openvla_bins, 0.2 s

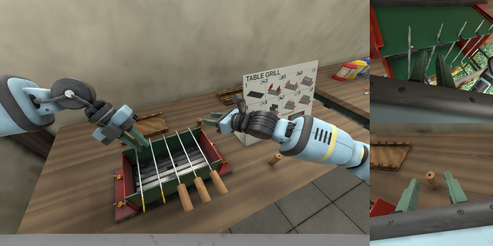R 107 -21 541, -62 -13 77, 71 -51 48, 46. L -133 70 389, 60 67 45, 79 -59 -17, 17. Base. Head 0 47. Camera 478, 0 -69 -73

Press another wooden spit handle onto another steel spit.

118 135 146 128 128 128 99 140 136 135 131 127 129 40 128 128 128 128 128
